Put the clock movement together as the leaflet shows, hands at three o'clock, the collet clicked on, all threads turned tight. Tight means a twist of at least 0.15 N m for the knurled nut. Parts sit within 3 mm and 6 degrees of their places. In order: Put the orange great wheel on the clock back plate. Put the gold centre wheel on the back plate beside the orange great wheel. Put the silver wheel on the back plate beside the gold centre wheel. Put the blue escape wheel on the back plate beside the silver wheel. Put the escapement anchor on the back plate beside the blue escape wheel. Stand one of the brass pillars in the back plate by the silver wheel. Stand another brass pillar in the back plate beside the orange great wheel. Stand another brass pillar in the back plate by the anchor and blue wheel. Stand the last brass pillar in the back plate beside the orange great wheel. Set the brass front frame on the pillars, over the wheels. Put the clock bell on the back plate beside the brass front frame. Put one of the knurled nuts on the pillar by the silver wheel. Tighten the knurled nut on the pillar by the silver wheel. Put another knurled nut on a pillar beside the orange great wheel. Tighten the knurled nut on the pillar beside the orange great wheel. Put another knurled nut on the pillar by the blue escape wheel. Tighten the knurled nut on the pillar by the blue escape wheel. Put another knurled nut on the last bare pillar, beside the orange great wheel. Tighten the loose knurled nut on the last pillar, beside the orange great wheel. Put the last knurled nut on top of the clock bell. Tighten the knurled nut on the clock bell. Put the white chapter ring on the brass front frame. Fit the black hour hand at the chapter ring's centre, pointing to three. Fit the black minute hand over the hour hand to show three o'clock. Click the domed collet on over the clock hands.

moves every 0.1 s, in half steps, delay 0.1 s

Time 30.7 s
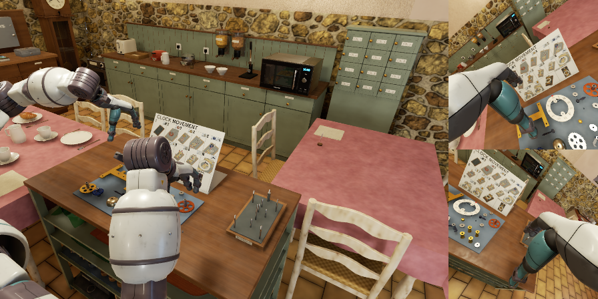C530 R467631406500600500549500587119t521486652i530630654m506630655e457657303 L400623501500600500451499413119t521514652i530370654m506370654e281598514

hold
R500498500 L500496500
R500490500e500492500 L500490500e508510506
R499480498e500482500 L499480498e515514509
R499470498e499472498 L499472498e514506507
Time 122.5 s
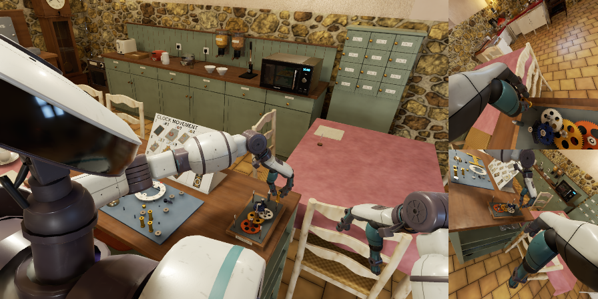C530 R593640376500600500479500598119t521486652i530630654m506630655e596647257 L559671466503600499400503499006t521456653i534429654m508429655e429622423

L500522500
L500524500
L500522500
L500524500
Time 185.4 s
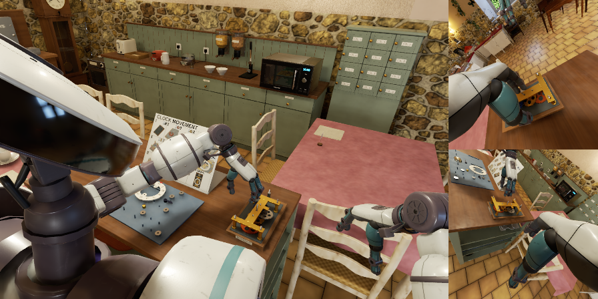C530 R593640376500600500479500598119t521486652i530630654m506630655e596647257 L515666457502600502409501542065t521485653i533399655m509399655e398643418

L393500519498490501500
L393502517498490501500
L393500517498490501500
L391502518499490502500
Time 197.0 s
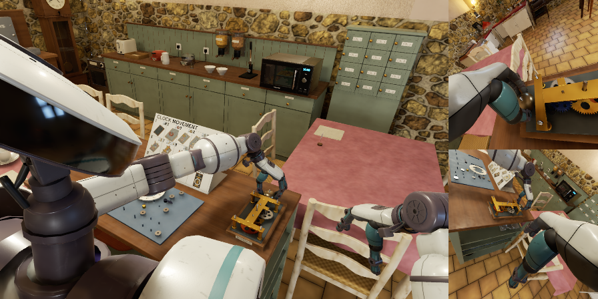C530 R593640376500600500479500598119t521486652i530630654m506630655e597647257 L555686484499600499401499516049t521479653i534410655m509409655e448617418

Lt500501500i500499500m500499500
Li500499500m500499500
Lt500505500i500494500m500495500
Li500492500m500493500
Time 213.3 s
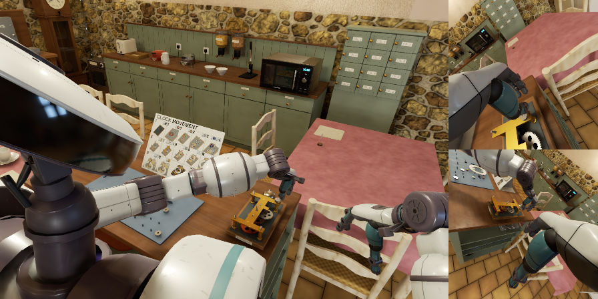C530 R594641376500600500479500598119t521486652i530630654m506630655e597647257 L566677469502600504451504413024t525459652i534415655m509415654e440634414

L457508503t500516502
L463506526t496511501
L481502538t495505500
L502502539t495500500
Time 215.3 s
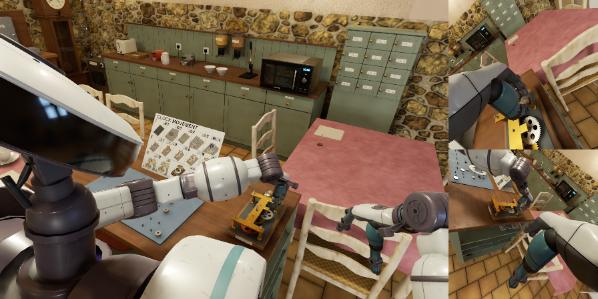C530 R593640376500600500479500598119t521486652i530630654m506630655e597647257 L560679466501600503451503413025t522464653i533419655m509418654e434638414

hold
hold
L500502500
hold
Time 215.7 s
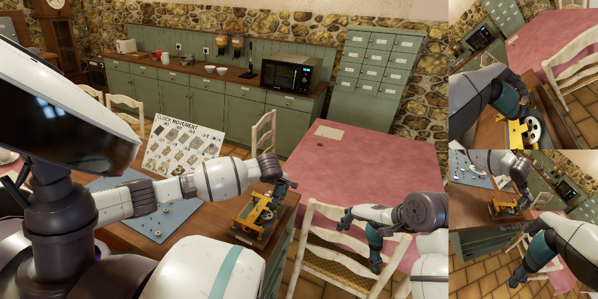C530 R593640376500600500479500598119t521486652i530630654m506630655e597647257 L560679466501600503451503413027t521466654i534419655m509418654e434638414

hold
Lt500503500i500497500m500497500
Li500496500
Lt500503500m500497500
hold
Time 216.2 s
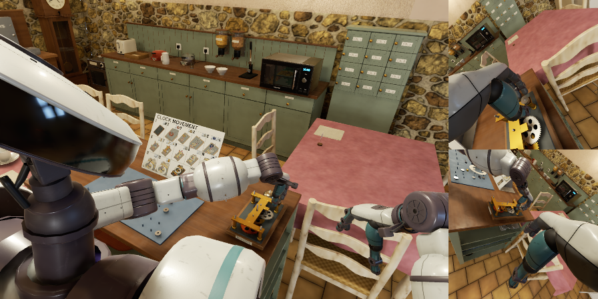C530 R593640376500600500479500598119t521486652i530630654m506630655e597647257 L560679466501600503451503413033t521469654i534415655m509415654e434638414

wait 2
L503498505
L511496512499500498500
L509494520501500498500
L495498528
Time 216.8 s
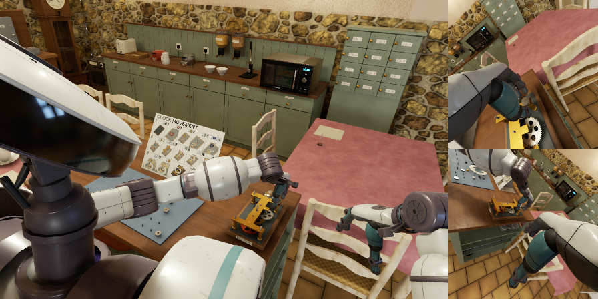C530 R593640376500600500479500598119t521486652i530630654m506630655e597647257 L560679467501600503451503413034t521469654i534415655m509415654e435638414

L493498535
L504500540t501495499
L521500534
L537500517t503493499
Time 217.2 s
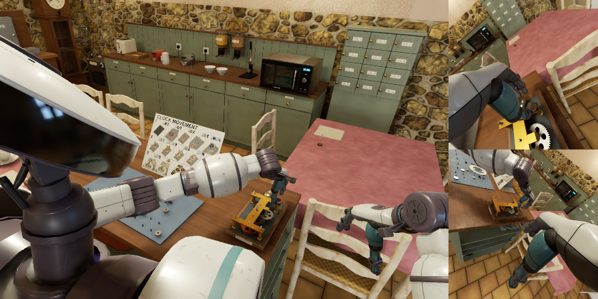C530 R593640376500600500479500598119t521486652i530630654m506630655e597647257 L560678475502600503451504413038t519473654i534415655m509415654e438635415

L542500495t504494499e537484492
L536500472t505496499e524486496
L517500461t506500500e500488506
L495500458t505504501e478494512
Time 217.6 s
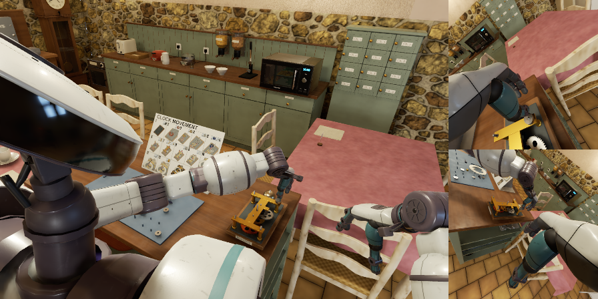C530 R594640376500600500479500598119t521486652i530630654m506630655e597647257 L568678473502600503451504413027t521463651i534415655m509415654e443631415

L475502469t502507502e466506513
L463500485t499508502
L463502491498500501500t496509502
L472500489t494507501
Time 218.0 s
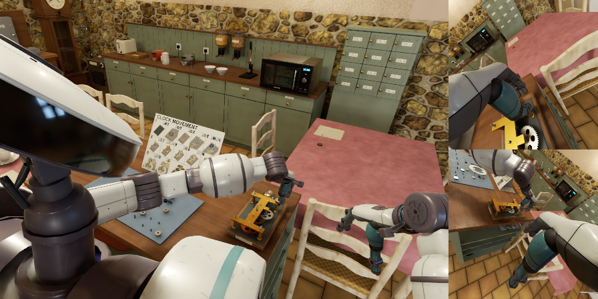C530 R593640376500600500479500598119t521486652i530630654m506630655e596647257 L563678467502600504451505413032t528467653i534415655m509415654e435633417

L484502488496500501500t495500500i500504500m500503500
L494508493t498495499i500502499m500501500
L501508498t500487498i499505499m500504499
Lt500497500i500502500m500502500
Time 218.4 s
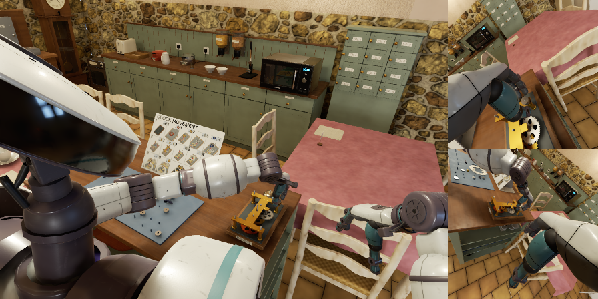C530 R593640376500600500479500598119t521486652i530630654m506630655e597647257 L560679466502600502451503413031t522468653i534417654m509417654e433635417

Lt500497500i500502500m500502500
Lt500491498i500506499m500506499
Lt499500500i500501500m500501500
Lt499504501i500498501m500499501
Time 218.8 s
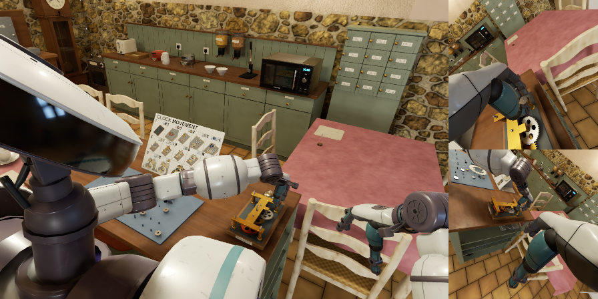C530 R593640376500600500479500598119t521486652i530630654m506630655e597647257 L560679466502600502451503413018t522460652i533422654m509421654e433635417

Lt499506501m500497501
Li500498500
Lt500501500
Lt500496500i500505500m500504500
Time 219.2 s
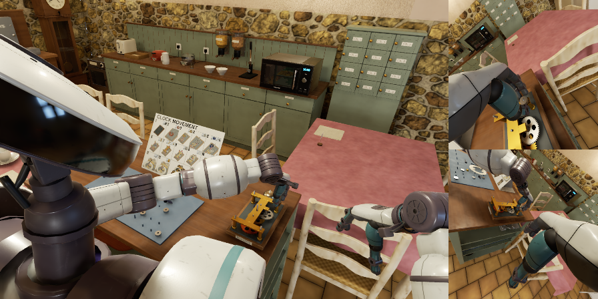C530 R593640376500600500479500598119t521486652i530630654m506630655e597647257 L560679466502600502451503413026t521466653i533419655m509419654e433635417

Lt500495500m500505500
Lt500495500i500505500m500505500
Lt500496500i500506500m500505500
Lt500496500i500506500m500505500
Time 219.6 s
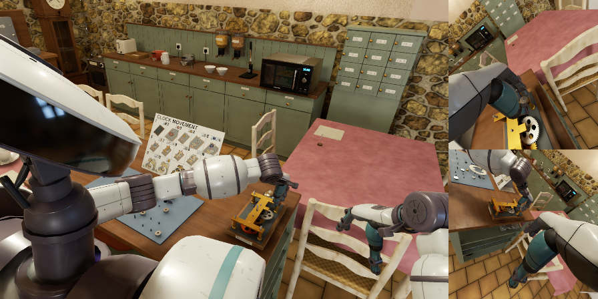C530 R593640376500600500479500598119t521486652i530630654m506630655e597647257 L560679466502600502451503413016t521461653i534424655m509424655e433635417

Lt501497499i500502499m500502499
Lt501489496i499504497m499505497
Lt502481493i498508496m499508495
L500500500502504501500t502479493i498510497m499510496
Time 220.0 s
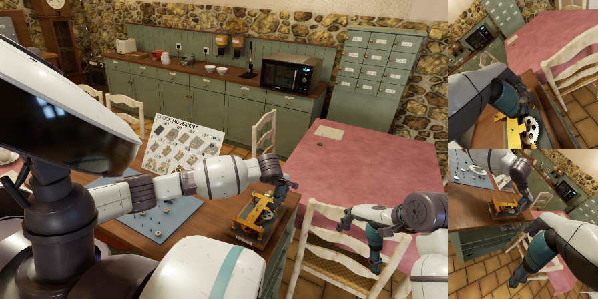C530 R593640376500600500479500598119t521486652i530630654m506630655e597647257 L560680466502600502451503413013t521459652i534426654m509426654e433635417

L498498501502510501500m500509496
L498498501500524500500
L499498502500546500500
L499498502500564500500i498510496e464480520
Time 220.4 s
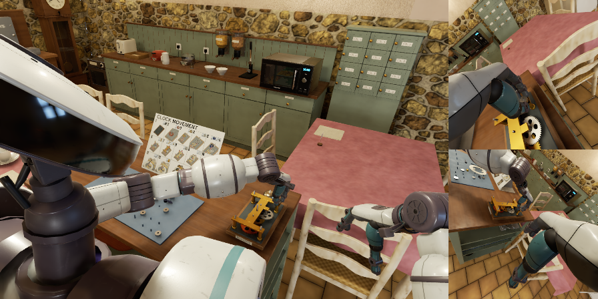C530 R593640376500600500479500598119t521486652i530630654m506630655e597647257 L560680466501600503436503423012t522458652i534426654m509426654e430634418

L499498502500572500500
L499498502499574498500
L499498502498574499500
L499498502498572499500
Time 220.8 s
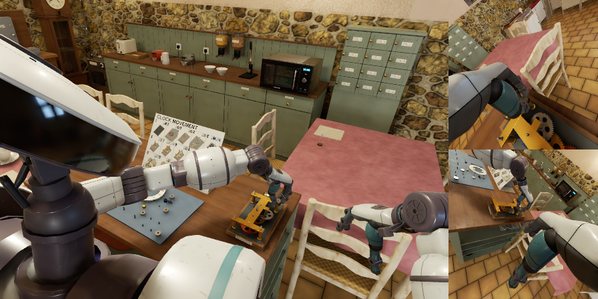C530 R593640376500600500479500598119t521486652i530630654m506630655e597647257 L560680466502600502406503467012t522458652i533426654m509426654e426629421

L499498502498572499500e523464510
L499498502498570499500
L501498504498572499500
L501498502498572501500
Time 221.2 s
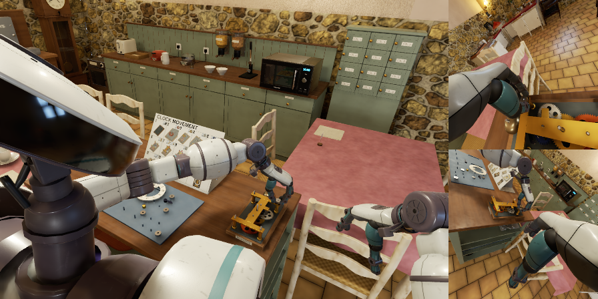C530 R593640376500600500479500598119t521486652i530630654m506630655e597647257 L560679466504600500402504518012t523458652i533425654m509426654e435624421

L502500501498568501500t499482494e596450481
L502500501500562500500e606432477
L502500499500546500500
L500500500500528500500t497484495m500507497e568456476
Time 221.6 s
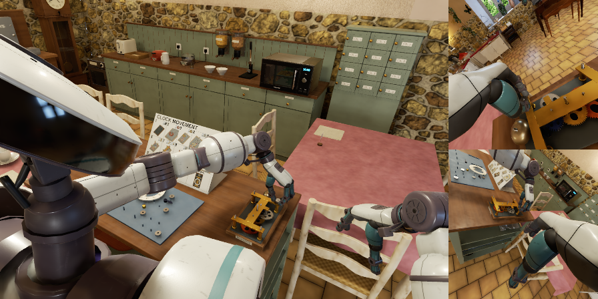C530 R593640376500600500479500598119t521486652i530630654m506630655e597646257 L560679467504600498419504558012t524458652i533425654m509426654e454613417

L500498500500508500500t498493498i499505499m500503499
L500498500500492500500t500500499i500499500m500499500
L498500501500470500500t500500499e428518533
L499500498500450500500t501500500i500499500
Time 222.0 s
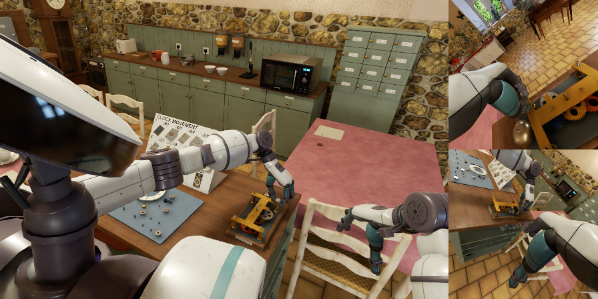C530 R593641376500600500479500598119t521486652i530630654m506630655e596647257 L560679467503600498418504557015t524459652i534424655m509425654e455611416

L498500499499440498500t501500500i500499500m500499500
L498500499499436498500t501501500i500498500m500498500
L499500496499434498500t501503500i500497500m500496500e415494530
L499500496501436496500i499497499m500496499
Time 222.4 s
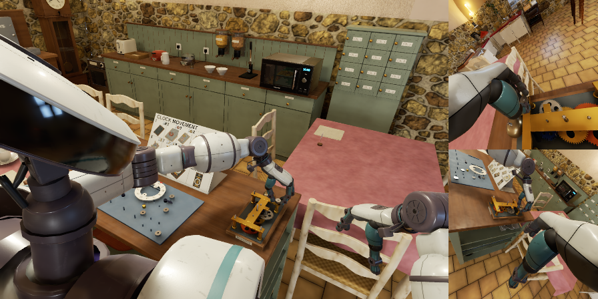C530 R593640376500600500479500598119t521486652i530630654m506630655e596647257 L560679466502600500401502516019t524461653i534421655m509423654e436614424

L499500496501438496500t500502500i500498500e448492515
L499500498499440498500t498501500m500498500e468518502
L502498499499438498500t498501500m500499501e482532494
L501504498502434499500t498502501
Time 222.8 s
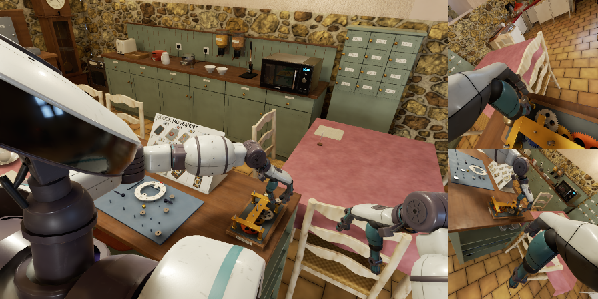C530 R593641376500600500479500598119t521486652i530630654m506630655e596647257 L560680466503600500406503465024t523463653i534419655m509419654e424616427

L502498499502432499500t498502501
L502498499502426499500
L504502499502420501500
L504498499502416501500
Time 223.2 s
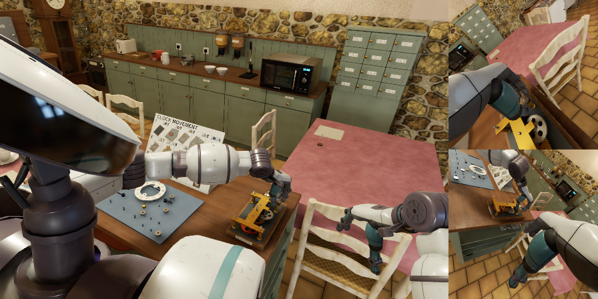C530 R593640376500600500479500598119t521486652i530630654m506630655e597647257 L560680466502600502437503422026t522465653i534419655m509419654e428619425

L504498499502416501500e572508475
L504502499503414503500
L504500499503414503500e598480471
L504502499501414504500e603470467
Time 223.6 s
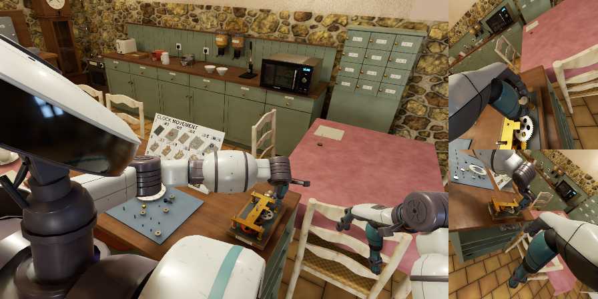C530 R593640376500600500479500598119t521486652i530630654m506630655e597647257 L560680465501600502495502400026t521465653i534419655m509419654e444619419

L502498501503416503500e609466459
L502500499501418504500e611466451
L502498499501428504500t500497500i500503500m500502500e604464448
L502498499501450504500t500494500i500506500m500505500
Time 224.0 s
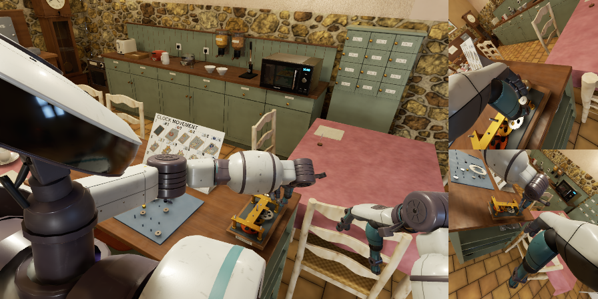C530 R593640376500600500479500598119t521486652i530630654m506630655e597646257 L561680466499600502546502411026t521465653i534419655m509419654e460614413

L500496500501474504500
L498500501501498504500t500495500i500506500m500505500
L498500501501520502500t500498500i500502500m500501500
L498500501500548500500t501490497i499505498m500504498
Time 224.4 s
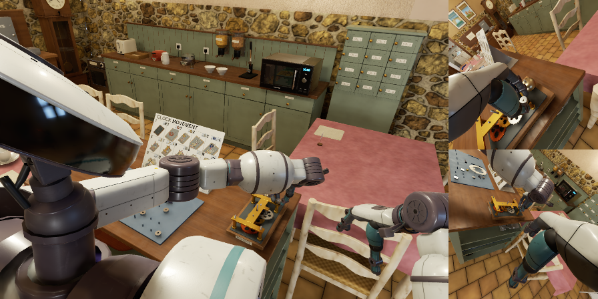C530 R593640376500600500479500598119t521486652i530630654m506630655e597647257 L561679466497600502554503416016t522461654i534424655m509424655e468612409

L496500501500568500500t501482494i498508497m500507497e408500559
L496500499500580500500t502478492i498510496m499510496
L496500501499584498500e395490556
L495498503498584499500t499479493i498510497
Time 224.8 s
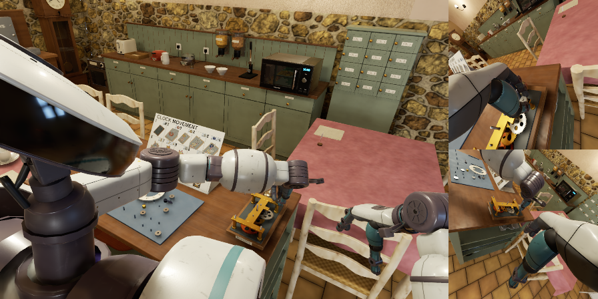C530 R593640376500600500479500598119t521486652i530630654m506630655e596647257 L561680465498600504502504400011t524458653i534426654m508426654e448611420

L495498503498586499500
L497500503497586497500i498511497e412490533
L497500503497586497500
L497500503497586497500
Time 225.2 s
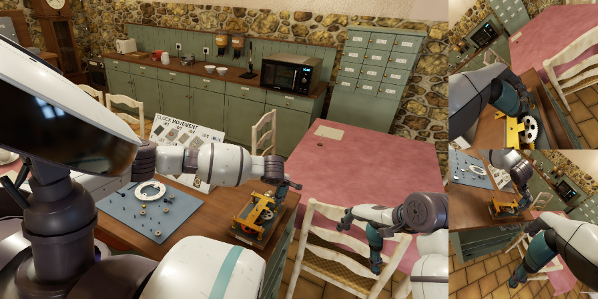C530 R593640376500600500479500598119t521486652i530630654m506630655e596647257 L560680465500600504443503418011t525457653i533425655m508426654e431609427

L497500503497582497500t495480493i498512496e456468520
L499500502498572499500e478440518
L499500502499560498500e497438513
L501498504499556498500t493482493i498514495m501507497e503460505
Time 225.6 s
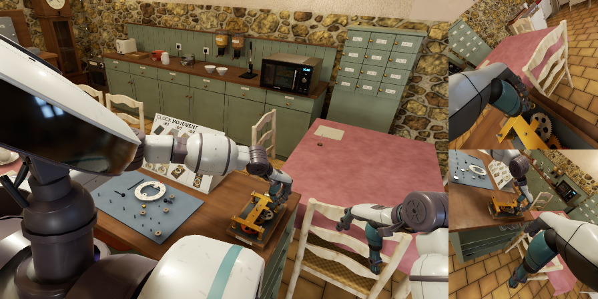C530 R593640376500600500479500598119t521486652i530630654m506630655e597647257 L560680466502600503410503458011t526456653i534424655m508427653e426599431

L501498504498554499500
L502498501498552499500
L502498501498552499500
L502498499498556499500t491480493m501505498
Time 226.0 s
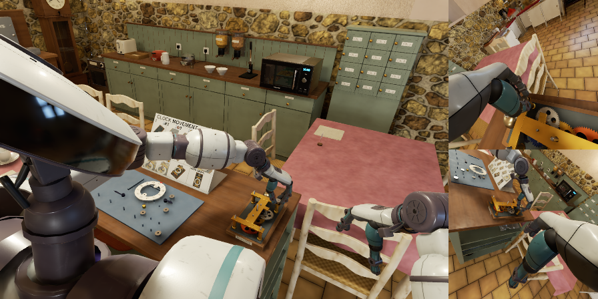C530 R593640376500600500479500598119t521486652i530630654m506630655e597647257 L560679466503600501400503494011t527457653i534424655m508428653e428603429

L502498499500560500500e548534479
L502500499500564500500
L501500498501564502500
L502500499501562502500
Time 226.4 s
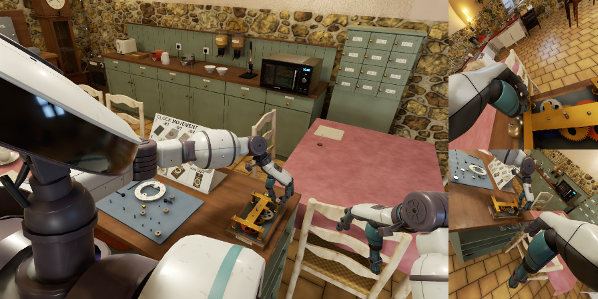C530 R593640376500600500479500598119t521486652i530630654m506630655e597647257 L560679467504600499407504538011t519457653i534423655m509428653e440609424

L503500497499554502500t499481493
L499500496499538502500t506482494i497517494m500504498
L498500494501520502500
Lt507481494m500502500
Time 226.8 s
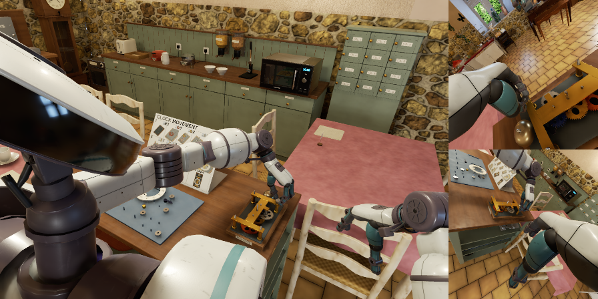C530 R594641376500600500479500598119t521486652i530630654m506630655e597647257 L561679467505600498422505562008t515456652i534424655m509432652e458607416

hold
hold
Lt508480494i497518494m500501500
Lt504490498i498509498
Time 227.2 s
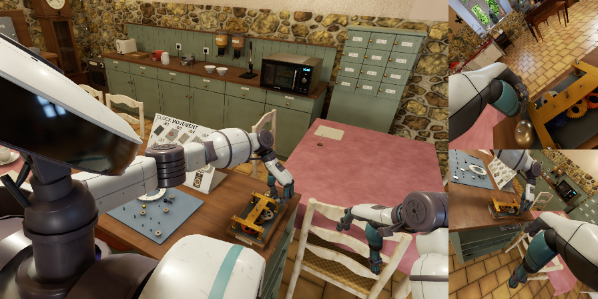C530 R593641376500600500479500598119t521486652i530630654m506630655e597647257 L561679467505600498422505562008t516456652i534424655m509432653e459607416

Lt499500500i499500500m500499500
Lt499500500i500499500
Lt500500499
L497502497501502502500t501500499i500499499m500498500
Lt501501499m500497500
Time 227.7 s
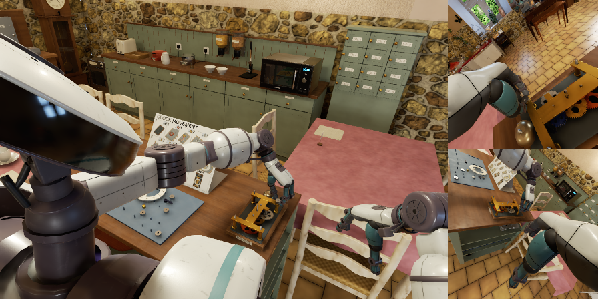C530 R593641376500600500479500598119t521486652i530630654m506630655e597647257 L561679467504600498422505563011t514458652i534422655m508432652e459607416

Lt501505500i500495500m501492501
Lt504508501i500495500m501486502
Lt506507501i500497500m501485503
Lt505503501i500500499
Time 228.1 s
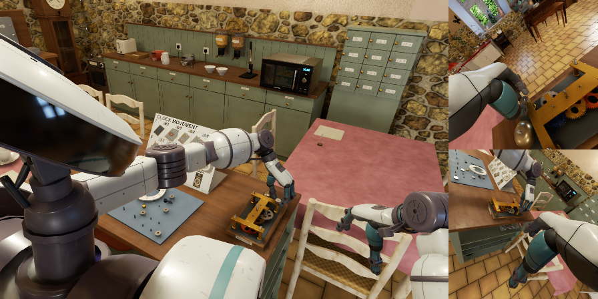C530 R593640376500600500479500598119t521486652i530630654m506630655e597647257 L560679466504600498423504563026t518465653i534417655m509419654e459607416

L498494501t504501501i500502500m500499501
L498482501m500503500
L494474502t501502500i500498500m500501500
L488470501
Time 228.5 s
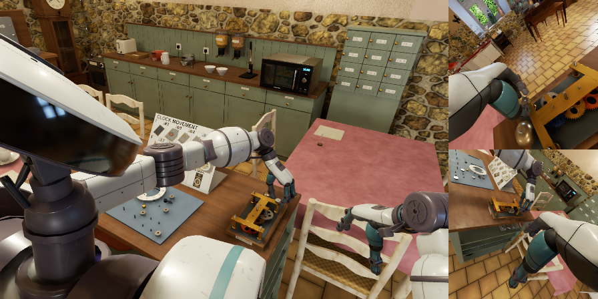C530 R593640376500600500479500598119t521486652i530630654m506630655e597647257 L560676467504600498423504563027t522466653i534418655m509418655e456606418

L467478498498502501500e446492531
L436488500498506501500e412500541
L410500503498508501500e389510543
L395502502498510499500e383512536
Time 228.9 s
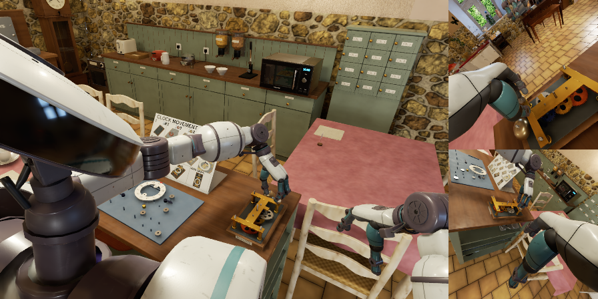C530 R593641376500600500479500598119t521486652i530630654m506630655e597647257 L548673466503600499425503566031t521467653i534416654m509417655e439606426

L393500501498510499500e386510530
L393500501498510501500e392508522
L394504498498508501500e399508516
L395500500498508501500e402504511
